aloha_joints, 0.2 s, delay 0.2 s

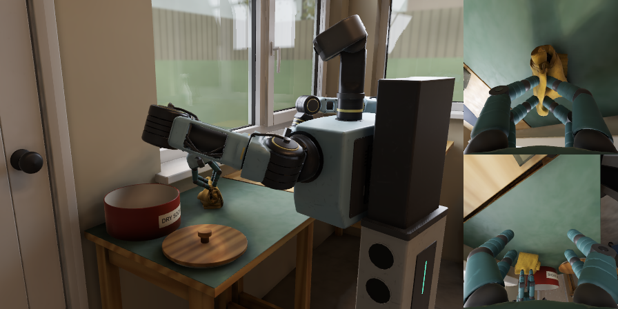R joints 112 68 -98 134 108 -72 -98, 365 -136 121, 10 36 -93, -96 29 1, 80, tips 18 -48 131, 19 48 131, -19 48 131, -19 -48 131. L joints 110 37 -113 90 125 -68 -79, 499 94 77, -8 -37 -92, 51 78 -36, 3, tips 19 11 128, 19 -9 128, -19 -10 129, -19 9 128. Torso joints 548. Base. Camera -448 830 466, 73 -64 -24, -66 -75 -1
[1.920, 0.650, -1.964, 1.566, 2.190, -1.188, -1.384, 0.03, 0.019, 0.011, 0.128, 0.019, -0.009, 0.128, -0.019, -0.010, 0.129, -0.019, 0.009, 0.128, 1.957, 1.184, -1.706, 2.336, 1.885, -1.256, -1.709, 0.72, 0.018, -0.048, 0.131, 0.019, 0.048, 0.131, -0.019, 0.048, 0.131, -0.019, -0.048, 0.131, 0.548, 0.000, 0.000, 0.000]

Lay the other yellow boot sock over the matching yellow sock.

[1.792, 0.599, -1.964, 1.309, 2.304, -1.296, -1.472, 0.00, 0.018, 0.004, 0.125, 0.019, 0.003, 0.121, -0.019, 0.004, 0.121, -0.019, -0.004, 0.121, 1.958, 1.186, -1.705, 2.338, 1.886, -1.256, -1.708, 0.72, 0.018, -0.049, 0.131, 0.019, 0.049, 0.131, -0.019, 0.049, 0.131, -0.019, -0.048, 0.131, 0.548, 0.000, 0.000, 0.000]
